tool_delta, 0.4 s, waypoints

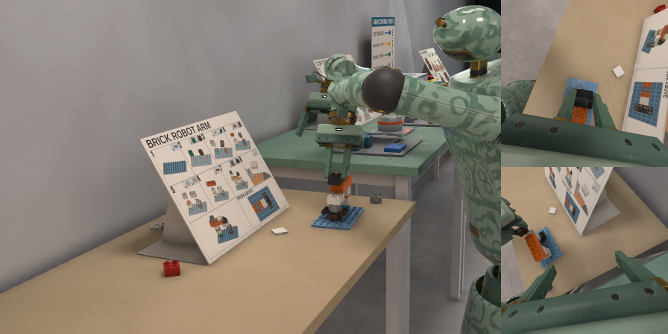R 170 287 1580, -41 82 -41, -70 0 71, 109. L 190 346 1338, -20 88 -42, -92 -2 39, 31. Base. Camera 1230, -1 23 97, 100 5 0

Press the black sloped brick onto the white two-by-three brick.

R500500500499500500501 L493500518500500500490 B500499500
